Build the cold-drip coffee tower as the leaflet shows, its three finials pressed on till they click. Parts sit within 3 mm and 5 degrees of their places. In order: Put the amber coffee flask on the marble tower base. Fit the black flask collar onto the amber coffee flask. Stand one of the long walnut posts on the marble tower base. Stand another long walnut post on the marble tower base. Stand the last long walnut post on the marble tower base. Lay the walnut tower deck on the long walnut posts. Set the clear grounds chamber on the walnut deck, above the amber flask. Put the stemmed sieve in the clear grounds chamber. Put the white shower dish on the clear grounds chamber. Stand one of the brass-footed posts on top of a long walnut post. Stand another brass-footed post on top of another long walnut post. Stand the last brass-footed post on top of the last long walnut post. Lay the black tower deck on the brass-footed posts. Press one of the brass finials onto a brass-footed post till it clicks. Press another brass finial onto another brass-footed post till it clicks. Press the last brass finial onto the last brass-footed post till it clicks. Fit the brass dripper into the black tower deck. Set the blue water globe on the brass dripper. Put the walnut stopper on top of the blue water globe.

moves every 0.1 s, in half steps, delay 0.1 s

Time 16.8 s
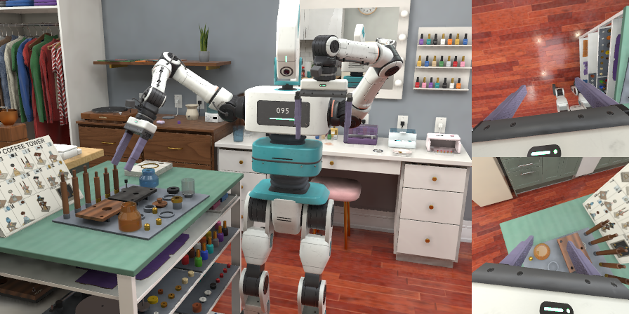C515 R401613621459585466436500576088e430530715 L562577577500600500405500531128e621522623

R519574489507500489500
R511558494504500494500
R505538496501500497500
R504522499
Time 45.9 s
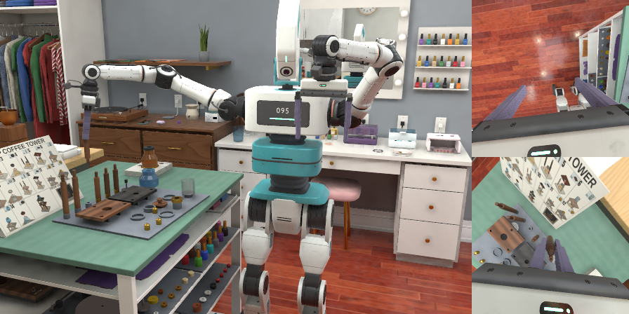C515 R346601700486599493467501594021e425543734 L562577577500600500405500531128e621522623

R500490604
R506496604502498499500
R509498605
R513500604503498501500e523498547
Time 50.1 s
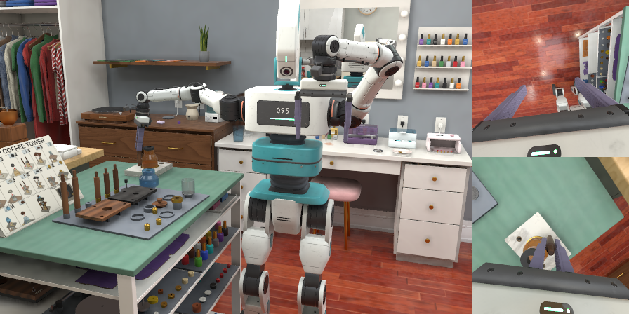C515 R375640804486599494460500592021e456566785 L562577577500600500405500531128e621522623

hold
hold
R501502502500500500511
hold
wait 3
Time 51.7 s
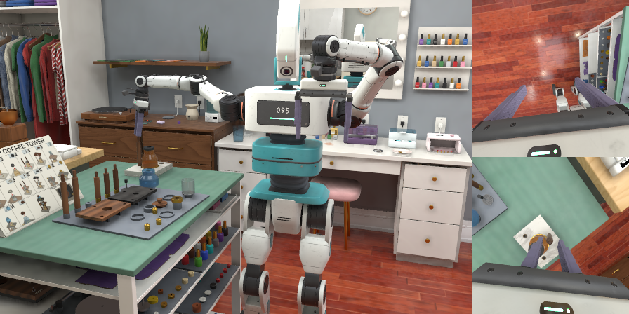C515 R375619803486599494460500592040e456556782 L563577577500600500405500531128e621522623

R447474434498510507500
R440480419497512510500e478480480
R438484412497512510500
R439488409497512510500
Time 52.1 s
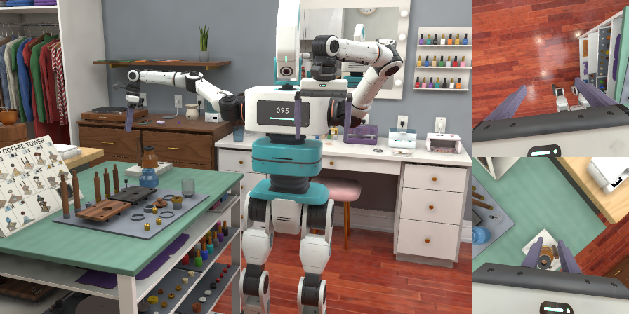C515 R365612790481598493467500594040e451552778 L562577577500600500405500531128e621522623

R443490408497512510500
R448492404497512510500
R453492402497512510500
R457494401497512510500e478484472
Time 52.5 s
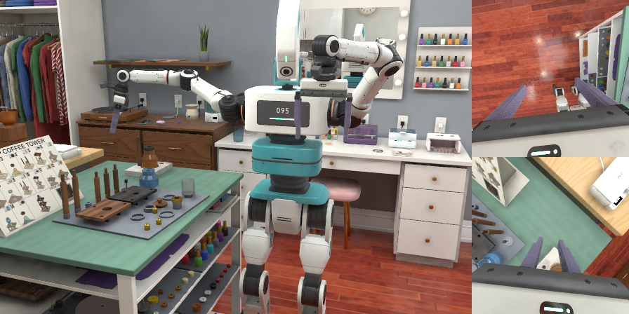C515 R352610769474596494476500597040e445550772 L562577577500600500405500531128e620522623

R461496399497512510500e477484470
R465496398497512510500e476488468
R468496397497510510500
R472498395499510509500
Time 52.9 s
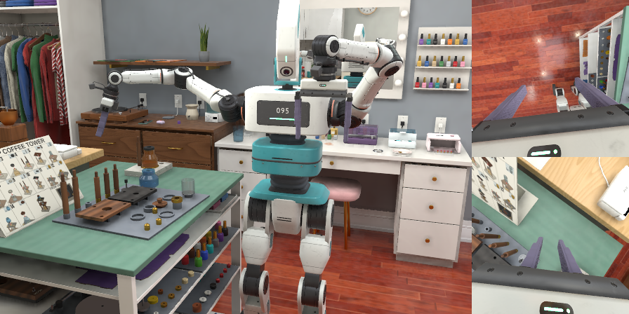C515 R344609746467594495486500599040e439546765 L562577577500600500405500531128e620522623

R477498396499512509500
R480500395499512511500
R485500395499512511500
R489502394499512509500
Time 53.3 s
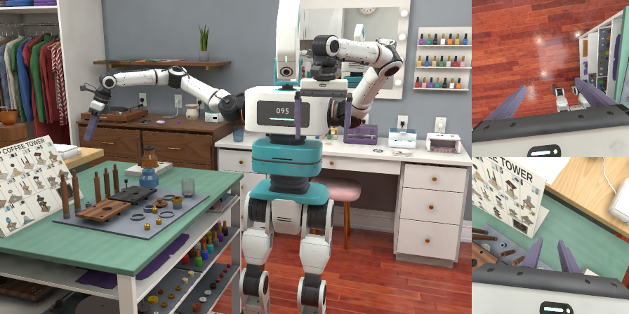C515 R339609723461592499495499600040e433545756 L562577577500600500405500531128e620522623

R495504394499510509500e473502452
R499504394499510509500e474504450
R502502396499512509500e475510447
R505504399499512509500e476510443
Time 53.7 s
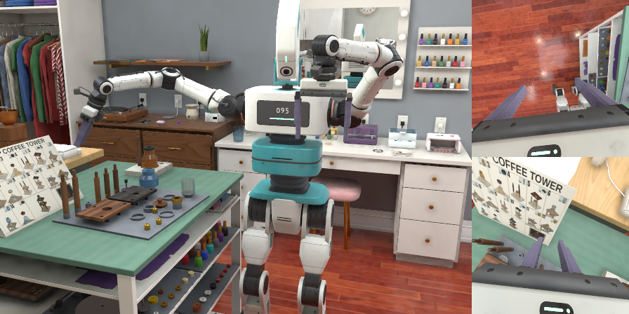C515 R338609699455589503504499600040e427546744 L562577577500600500405500531128e620522623

R510506401499510509500e479506440
R513508404499508509500
R515510404499510509500
R519514402499510509500
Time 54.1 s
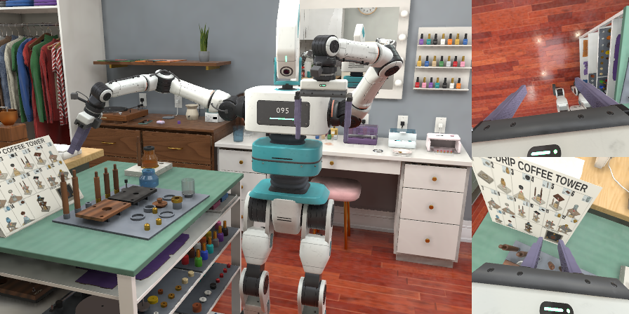C515 R340611680450587507512499599040e422547730 L562577577500600500405500531128e621522623

R521520414500508506500
R519522434499504504500
R512522460499502504500
R506520481
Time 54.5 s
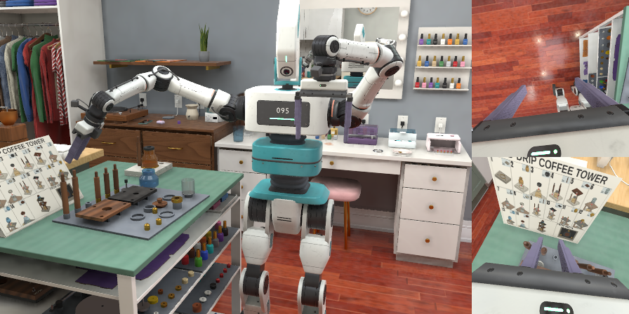C515 R344615659446583512520499598040e423543712 L562577577500600500405500531128e621522623

R502512493
hold
hold
hold
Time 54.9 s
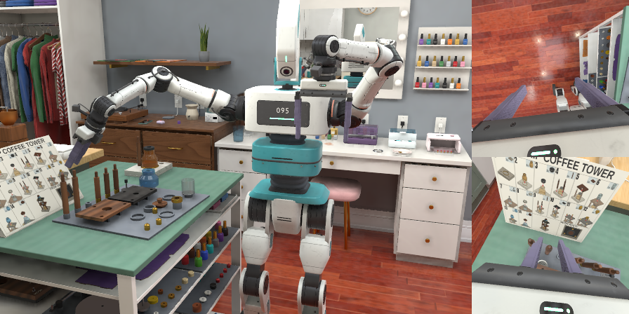C515 R345618656445582512520500598040e423543709 L562577577500600500405500531128e621522623

hold
R503514501
R503530501500502500500
R501546502
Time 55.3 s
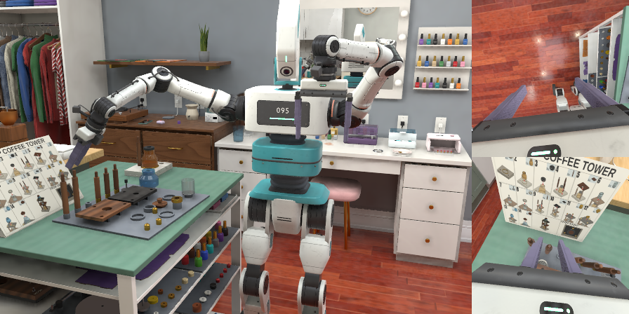C515 R346620657445583512520500598040e423544709 L562577577500600500405500531128e621522623

R500554500
R500556500
R502554499
R502546499
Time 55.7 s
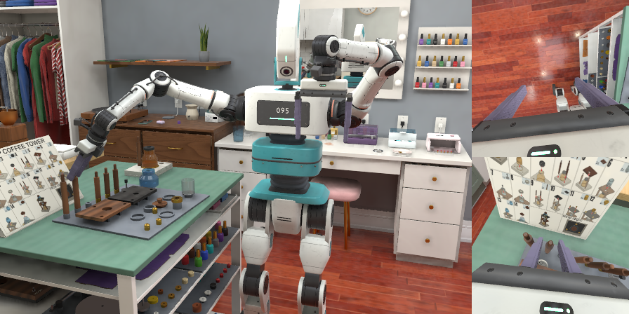C515 R345630657445582512521499598040e421547707 L562577577500600500405500531128e621522623

R500538500
R500526500
R500518500
hold
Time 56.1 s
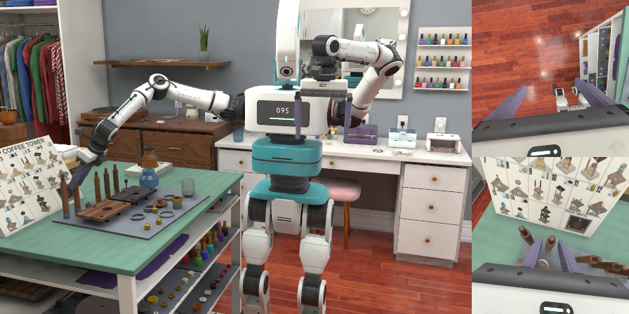C515 R346639657445583512521500598040e421551705 L562577577500600500405500531128e621522623

hold
R500500500
hold
R500500500500500500475
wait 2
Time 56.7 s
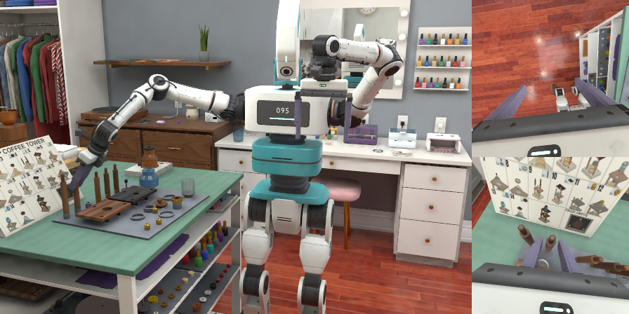C515 R346640657445583512521500598040e421551705 L562577577500600500405500531128e621522623

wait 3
R500500500500500500494
hold
hold
R500486500
R500470500
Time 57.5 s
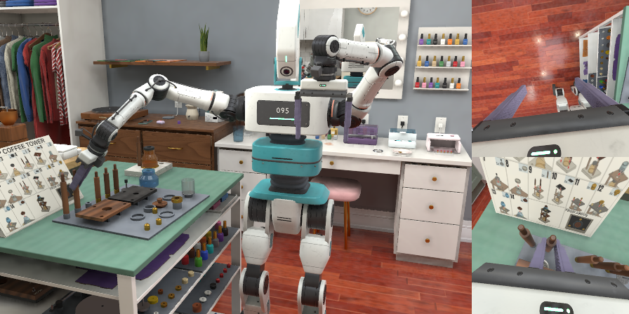C515 R346640657445583512521500598021e421551705 L562577577500600500405500531128e621522623

R499460503
R499458511500504500500
R497462539500512500500
R493468570500520500500
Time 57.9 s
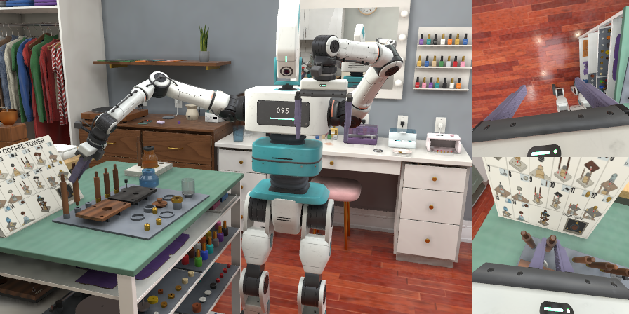C515 R345632658445583512522500598021e421548708 L562577577500600500405500531128e621522623

R492474594500526500500
R497478607502532499500
R501484614502534499500
R506488614502534499500e507504563
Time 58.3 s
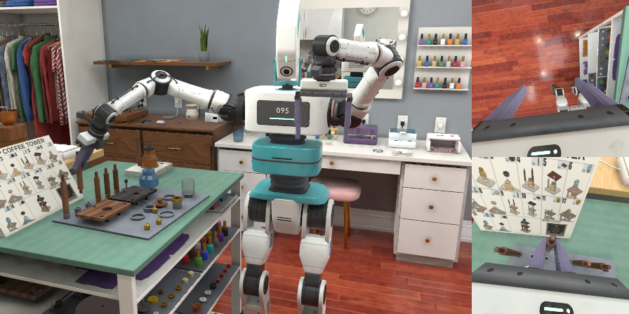C515 R344626677448583522540500592021e421548721 L562577577500600500405500531128e621522623

R512490614502534499500e510496554
R516490613503536501500e514488548
R520492614503536501500e519478542
R525492614502536499500e523468535
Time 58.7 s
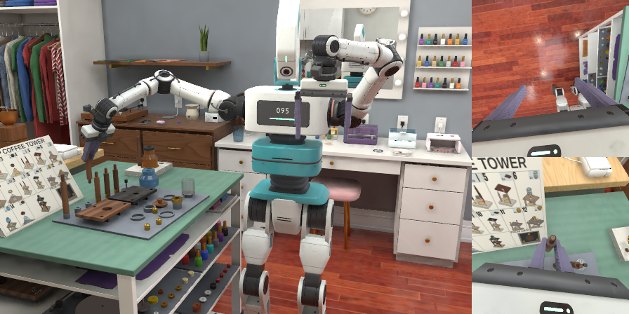C515 R346624702455583534561500579021e423548734 L562577577500600500405500531128e621522623

R530494612502538499500
R536494610502538499500
R541496606502536499500
R545498605501536497500
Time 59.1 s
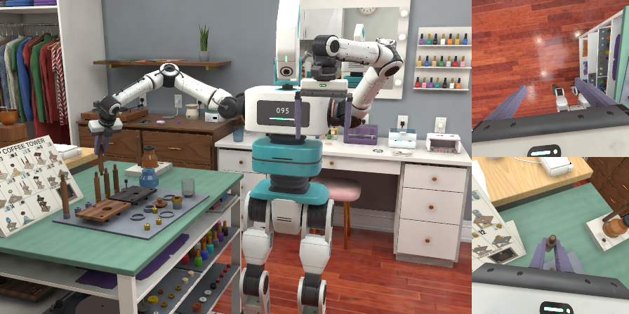C515 R352623726467583546581500559021e428541742 L562577577500600500405500531128e621522623

R548498602499538498500
R553500598500538500500
R558502594502538499500
R561504591502538499500e527476516
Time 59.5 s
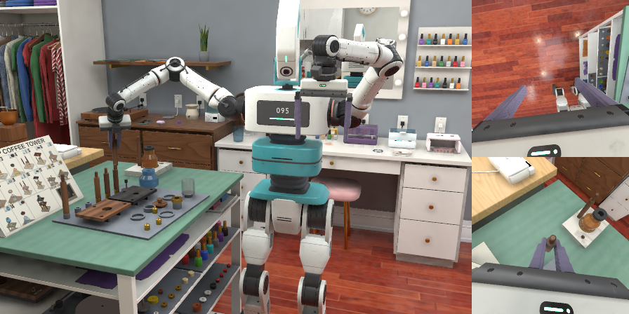C515 R363623749481583553594500534021e435535749 L562577577500600500405500531128e621522623

R566506585502536499500
R568508580500536500500
R568512574499536498500
R568516567499534498500
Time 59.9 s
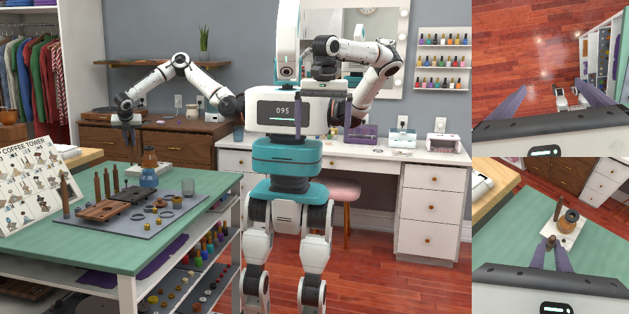C515 R377624768496583556600500506021e441531754 L562577577500600500405500531128e621522623

R559522554502528499500
R545524539502522499500
R527524522500514500500
R510520509
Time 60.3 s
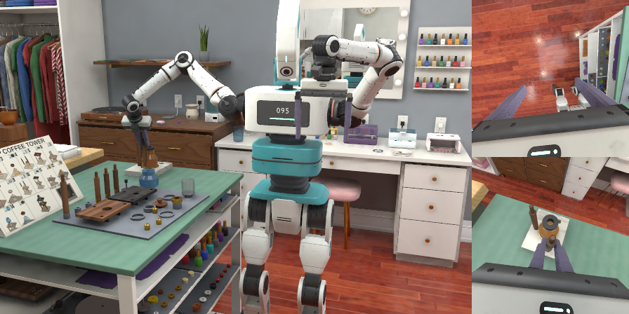C515 R390629781509582556599500484021e444530757 L563577577500600500405500531128e621522623

R503512501
hold
hold
hold
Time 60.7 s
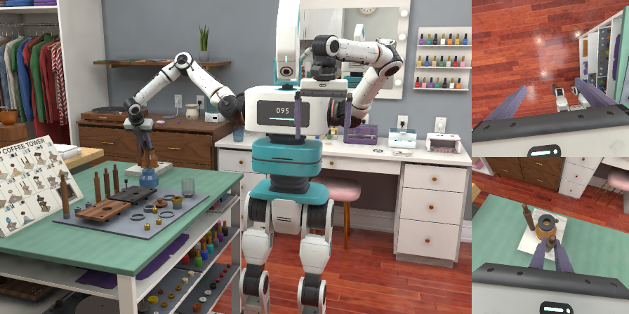C515 R392632782510583556598500482021e443531757 L562577577500600500405500531128e621522623

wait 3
R500506500
R500514500
R500516500
R500512500
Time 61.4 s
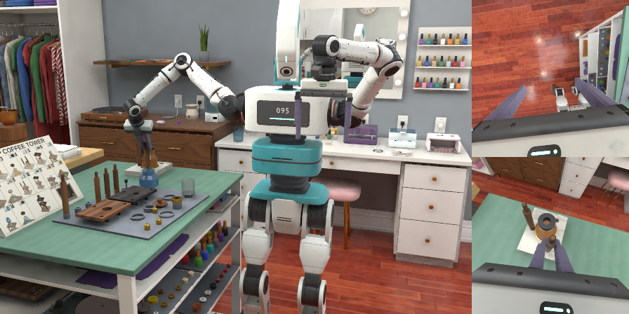C515 R391633782510583556598500482021e443531757 L562577577500600500405500531128e621522623

R500512500
R500512500
R499516498
R500520500
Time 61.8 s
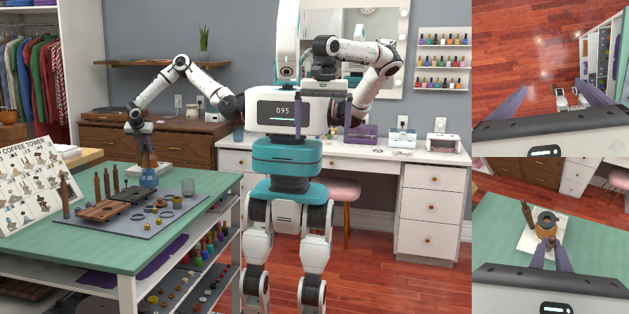C515 R391636782510582556598500482021e442533757 L562577577500600500405500531128e621522623

R500516500
R500510500
hold
hold
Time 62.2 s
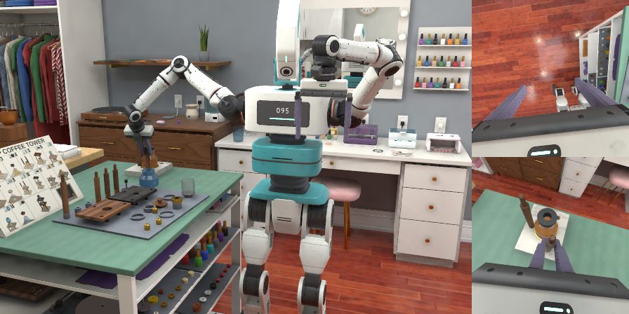C515 R391639782510582556598500482021e440534757 L562577577500600500405500531128e621522623

hold
R499502498499500498511
hold
R502502499
hold
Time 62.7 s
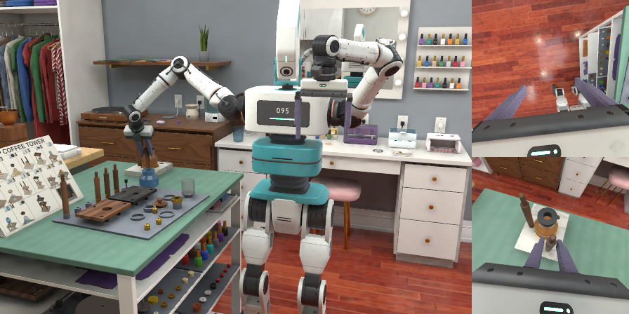C515 R391640782511582556598499482032e440535757 L562577577500600500405500531128e621522623

hold
hold
R500484500500500500508
R500464500
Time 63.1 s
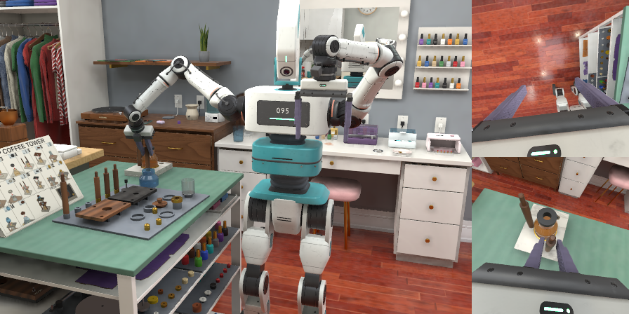C515 R392639782511583555598499482040e440535757 L562577577500600500405500531128e621522623

R500440500
R500424500
R500420500
R497426499500500500500
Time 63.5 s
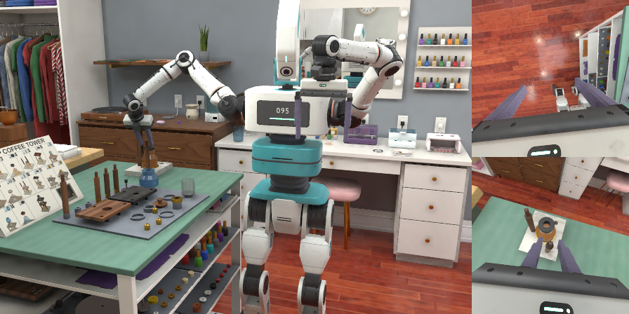C515 R392625782511583555598499482040e445529757 L562577577500600500405500531128e621522623

R487444492500494500500
R472460480500484500500
R457472468502474499500
R446478460502468499500
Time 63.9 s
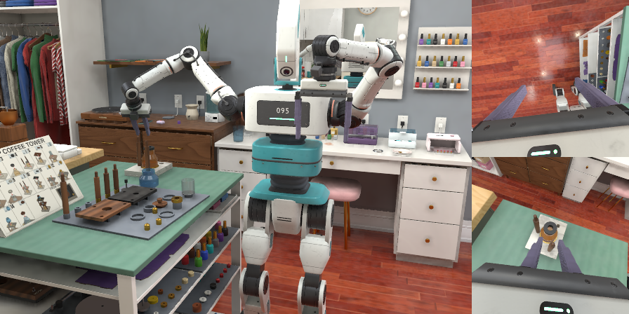C515 R387613779505583556600499491040e449524757 L562577577500600500405500531128e621522623

R441486451500466500500
R442488448500466500500
R443490446500464500500
R444492443499464503500
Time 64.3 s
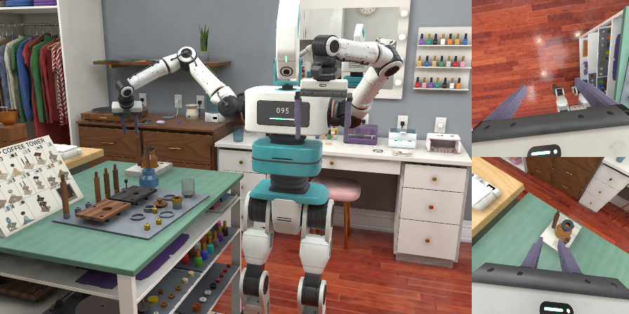C515 R374610768491582556599499517040e446525754 L562577577500600500405500531128e621522623

R446494441499464503500
R447494438500464500500
R450496435500464500500
R450496430500464500500
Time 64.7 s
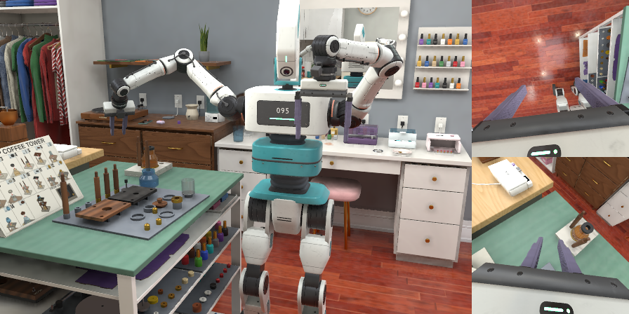C515 R364608756478583552591499541040e443527752 L562577577500600500405500531128e621522623

R452496430501466502500
R456498428499466503500
R459498425498464501500e484508484
R460498423500464500500
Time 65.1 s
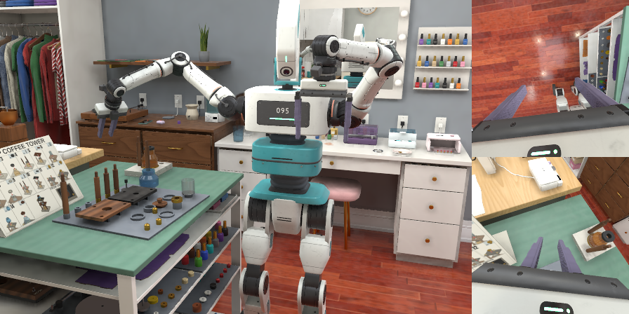C515 R354608740465583544577499563040e438530749 L562577577500600500405500531128e621522623

R462498420500464500500
R466502419498464501500
R467500418499464503500
R471500415501464502500
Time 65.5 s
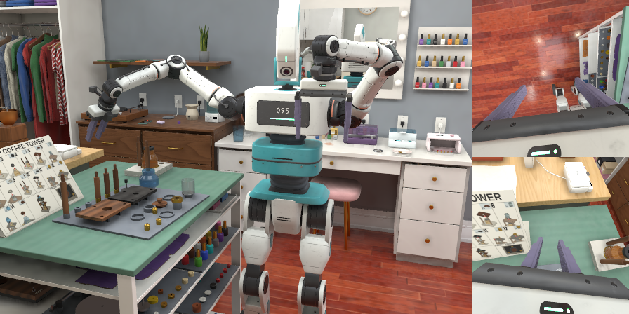C515 R345608720453583531554499584040e434533745 L562577577500600500405500531128e621522623

R474502412500464500500
R476502411498464501500e480518479
R479502410498464501500e481516477
R483502408498464501500e481520477
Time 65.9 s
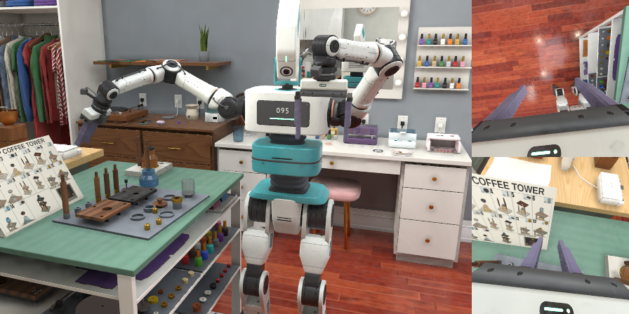C515 R339608700446583517529499596040e429538741 L562577577500600500405500531128e621522623

R486506405498464501500
R488506405501464502500
R493506405501466502500
R496506404498464501500
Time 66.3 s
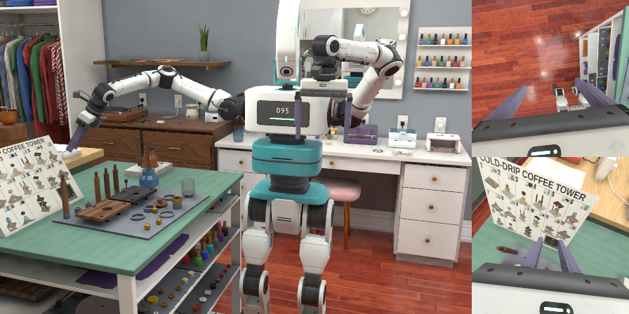C515 R337609679444583502502499600040e425543735 L562577577500600500405500531128e621522623

R500508403498464501500e489510462
R502510402498464501500e491504455
R505512403498466501500e492504454
R508516408498468501500
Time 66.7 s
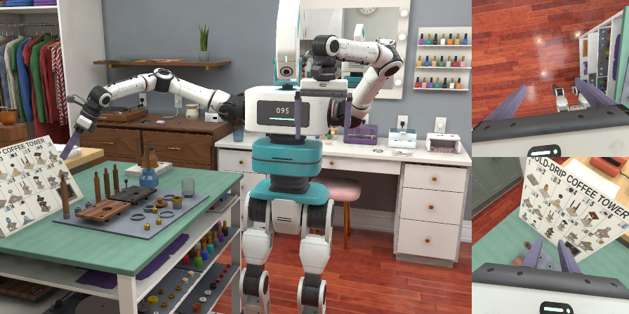C515 R337611658446583487475499597040e422546725 L562577577500600500405500531128e621522623

R509518423498472501500
R509520442498478501500
R505520466498486501500
R502516487
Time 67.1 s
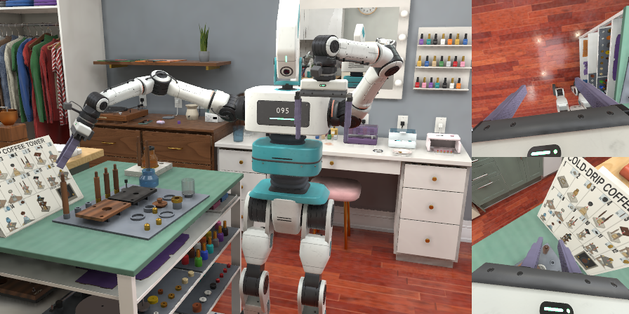C515 R339616642449583476457500590040e421547716 L562577577500600500405500531128e621522623

R501508496
hold
R500500500
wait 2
Re507482489
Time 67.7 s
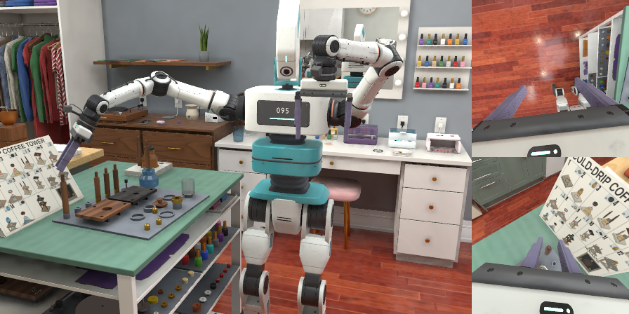C515 R339618642449583475456500590040e420548715 L562577577500600500405500531128e621522623

Re512470481
Re513468476
Re514470474
R500500500e516470473
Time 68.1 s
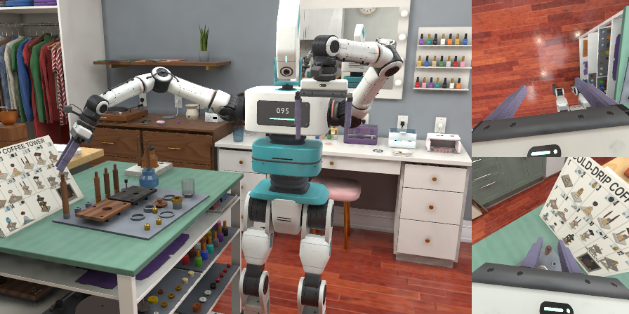C515 R339618642449582475456500590040e423543712 L562577577500600500405500531128e621522623

Re515474471
Re514478474
hold
hold
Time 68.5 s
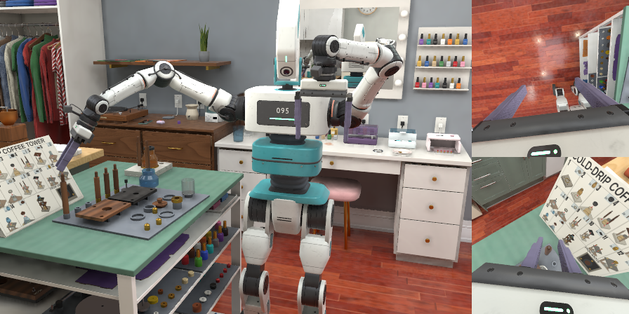C515 R339618641449582475456500590040e426537706 L562577577500600500405500531128e620522623

hold
R500514500
R502528499
R503544501
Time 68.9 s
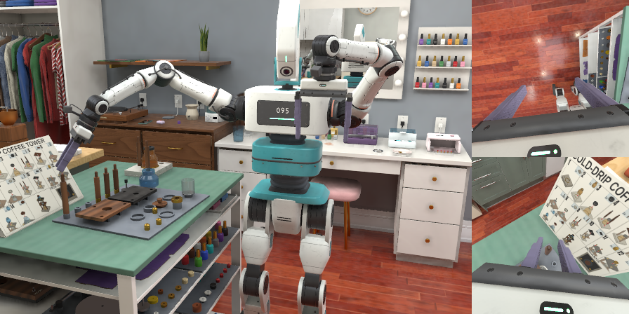C515 R339619641449582475456500590040e426538706 L562577577500600500405500531128e621522623

R500554500
R500558500e492522482
R500556500e493520481
R502548499e495520485
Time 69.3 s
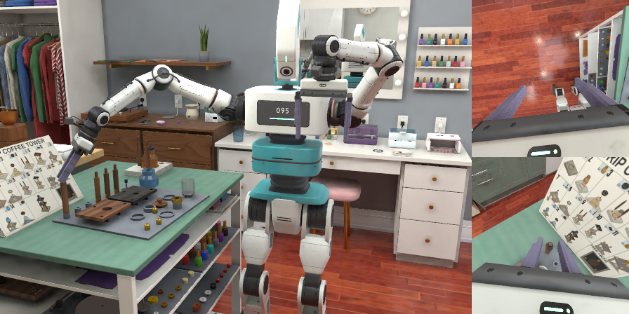C515 R339630642449583475456500590040e425542703 L562577577500600500405500531128e621522623

R502538499e495518491
R500526500e495514493
R500516500e496508495
R500508500e497504499
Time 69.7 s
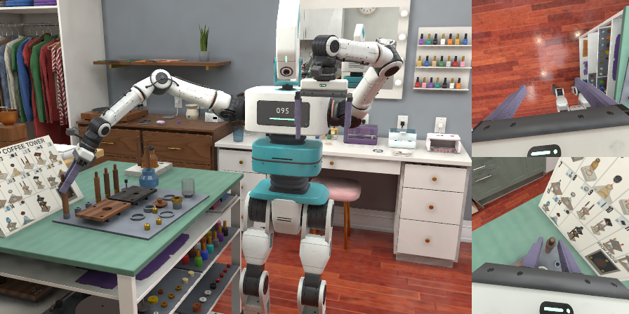C515 R340638641449583475456500590040e424545700 L562577577500600500405500531128e621522623

Re500502500
R501500502
hold
R500500500500498500475
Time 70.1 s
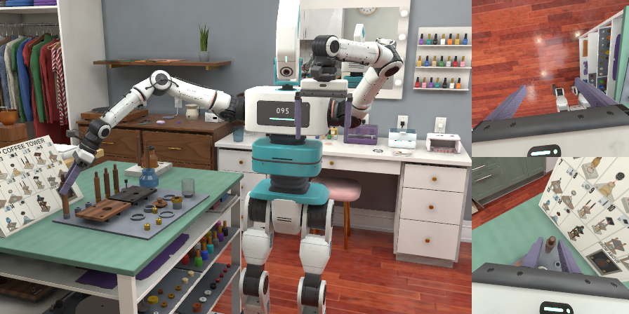C515 R339640642449583475456500590040e423546700 L563577577500600500405500531128e620522623

hold
hold
hold
hold
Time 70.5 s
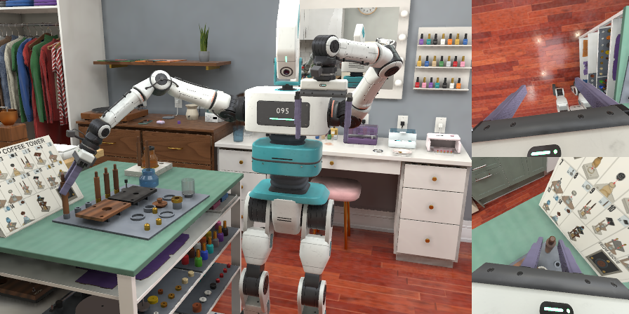C515 R339640642449583475456500590040e423546701 L562577577500600500405500531128e620522623

hold
hold
hold
R500486500
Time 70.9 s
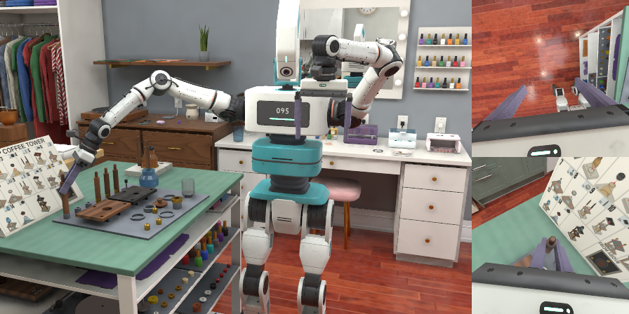C515 R339640642449583475456500590021e423546701 L562577577500600500405500531128e620522623

R500470500
R500458500
R498452507502502499500
R493442528500510500500
